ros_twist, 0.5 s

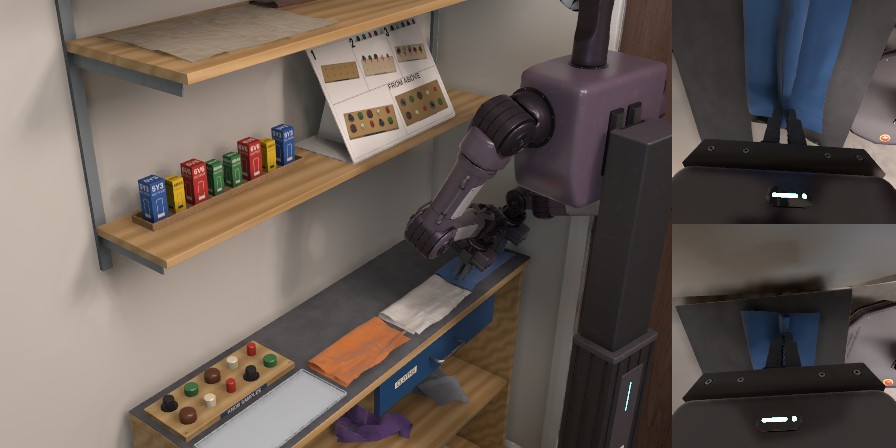R 419 -199 845, 37 -5 -93, -91 -20 -35, 2. L 384 -11 844, 39 8 -92, -90 -20 -40, 9. Base. Camera -930 1397 1966, 71 -53 -45, -60 -80 -1

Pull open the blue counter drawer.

right_twist: {linear: {x: -0.010, y: -0.002, z: 0.000}, angular: {x: -0.06, y: 0.28, z: 0.00}}
right_gripper: {position: 0.035}
left_twist: {linear: {x: -0.009, y: -0.002, z: 0.002}, angular: {x: -0.06, y: 0.30, z: 0.00}}
left_gripper: {position: 0.033}
cmd_vel: {linear: {x: 0.000, y: 0.000}, angular: {z: 0.000}}
